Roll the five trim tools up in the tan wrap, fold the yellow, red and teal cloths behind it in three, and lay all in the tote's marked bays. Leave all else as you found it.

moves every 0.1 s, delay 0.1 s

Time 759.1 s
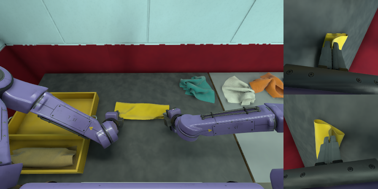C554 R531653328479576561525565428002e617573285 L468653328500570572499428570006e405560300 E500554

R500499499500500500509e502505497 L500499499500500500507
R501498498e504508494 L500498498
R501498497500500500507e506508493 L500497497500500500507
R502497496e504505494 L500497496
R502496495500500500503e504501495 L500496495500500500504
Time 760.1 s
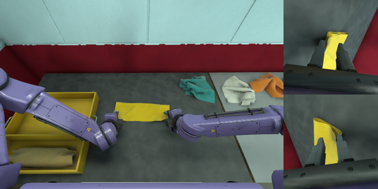C554 R532650324481579558528561426028e619573282 L468650324500571570499430571029e404558299 E500554

R503492486489495493500 L500491484495500500500e494494495
R502495491
L500497495
L500499498
hold
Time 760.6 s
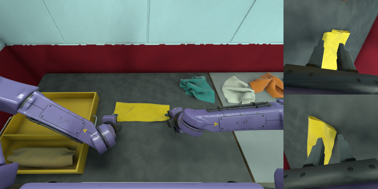C554 R534647320485587546537548421032e619568282 L468647319500575566499434575032e402556297 E500554

hold
R500499500500499499500 L500499500499501501500
R500499501499497499503 L500499501498503502503
R500498502498495497500 L500498501497505503500
R500498503498493496503 L500498502496507505500
R500497503497491495500 L499497502495510506500
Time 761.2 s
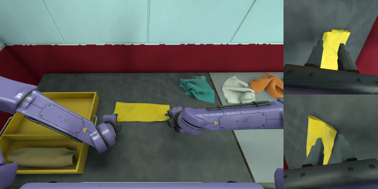C554 R534647320485588545539547421035e619567282 L468647319500576565502435576035e402555297 E500554

R500496503496489494500 L499496504494512508503
R501495504496488493500 L499495504493514509500
R501495505495486493503 L500495505492516510500
R501495506495485492500 L499495505491517510500
R501495507495484492500 L499495505491518510503
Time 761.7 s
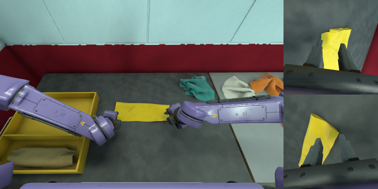C554 R534645321486591538554540426039e618564284 L468645320502581558521443579038e401549294 E500554

R501495507495483492500 L499494506491518510500e497484491
R501495507495483492503 L499495506491519510500e499485492
R501495507495484493500 L499495506491519510500e500487493
R501496507495484493500 L499496506491519509503
R501497506496485494500 L499497506492518508500
